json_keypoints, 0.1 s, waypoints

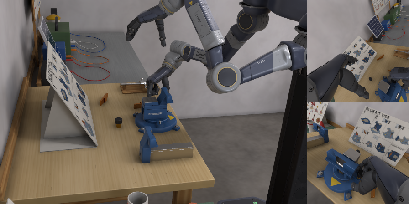R 494 -111 67, 1 33 -94, 98 20 8, 27, tips 15 18 124, 15 76 125, 7 44 73, -10 41 64, -21 39 58. L 565 -24 345, 4 -15 -99, -87 48 -11, 96, tips 15 12 123, 21 -106 124, 4 -106 125, -13 -107 122, -28 -104 102. Base. Camera 823 1211 692, -21 -88 -42, -98 21 4
{"right": {"points": [493.0, -150.9, 180.6, 471.3, -116.0, 65.4, 517.5, -106.8, 69.2], "thumb": [14.5, 17.6, 124.0], "index": [15.2, 76.1, 125.4], "middle": [6.7, 43.6, 73.3], "ring": [-9.8, 40.5, 64.2], "little": [-21.4, 39.4, 57.9]}, "left": {"points": [559.9, -5.6, 463.1, 514.0, 4.2, 338.3, 615.1, -51.4, 350.7], "thumb": [15.0, 12.0, 123.1], "index": [21.1, -105.6, 124.2], "middle": [4.0, -106.2, 125.3], "ring": [-12.6, -106.9, 121.5], "little": [-28.1, -104.4, 102.2]}, "base": [0.0, 0.0, 0.000]}

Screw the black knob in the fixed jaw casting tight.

{"right": {"points": [482.0, -174.4, 181.5, 462.9, -141.8, 65.2, 508.8, -132.5, 69.8], "thumb": [14.0, 17.6, 124.0], "index": [15.2, 76.0, 125.4], "middle": [6.6, 43.7, 73.6], "ring": [-9.8, 40.0, 65.7], "little": [-20.9, 38.8, 59.0]}, "left": {"points": [559.6, -3.9, 463.2, 513.9, 5.8, 338.3, 615.0, -49.8, 350.9]}, "base": [0.0, 0.5, 0.000]}
